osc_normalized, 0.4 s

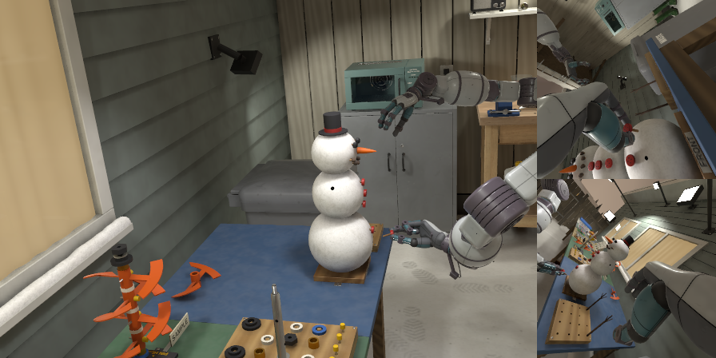R 718 -344 357, 46 32 -83, 33 80 50, 78, tips 21 9 153, 30 107 154, 6 107 154. L 672 59 94, 98 19 7, -16 95 -26, 7, tips 22 -39 153, 24 -77 155, 9 -56 79. Base. Camera 484 1828 914, 31 -90 -32, -95 -30 -10

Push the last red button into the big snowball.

[0.000, 0.000, 0.000, 0.000, 0.000, 0.000, -0.31, 0.000, 0.000, 0.000, 0.000, 0.000, 0.000, 0.000, 0.000, 0.000, -0.095, 0.301, -0.044, 0.138, -0.382, -0.125, 1.00, 0.000, 0.000, 0.000, 0.000, 0.000, 0.000, 0.000, 0.000, 0.000, 0.000, 0.000, 0.000]
